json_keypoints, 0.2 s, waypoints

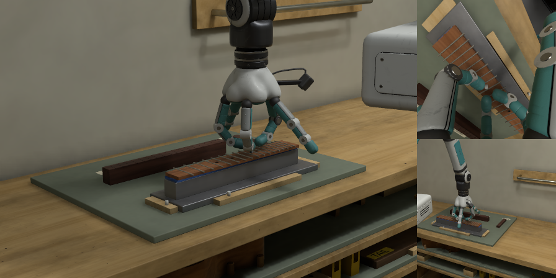R 513 -136 74, 0 0 -100, 26 97 0, 20, tips 0 -18 132, 112 -37 130, 11 14 132, -11 14 132, -112 -37 130. Base. Camera -119 904 415, 55 -79 -26, -82 -57 -2
{"arm": {"points": [512.4, -135.6, 193.8, 507.4, -154.8, 73.8, 517.6, -116.5, 73.8], "thumb": [0.0, -17.8, 132.4], "index": [112.3, -36.6, 129.5], "middle": [11.0, 13.9, 132.3], "ring": [-10.7, 14.4, 132.4], "little": [-112.3, -36.6, 129.7]}, "base": [0.0, 0.0, 0.000]}

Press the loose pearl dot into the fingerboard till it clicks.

{"arm": {"points": [512.5, -135.4, 202.9, 507.6, -154.4, 82.9, 517.7, -116.4, 82.9], "thumb": [0.0, -17.0, 132.3], "index": [112.0, -36.5, 130.3], "middle": [10.3, 13.2, 132.4], "ring": [-10.1, 14.0, 132.6], "little": [-112.4, -36.6, 128.6]}, "base": [0.0, 0.1, 0.001]}
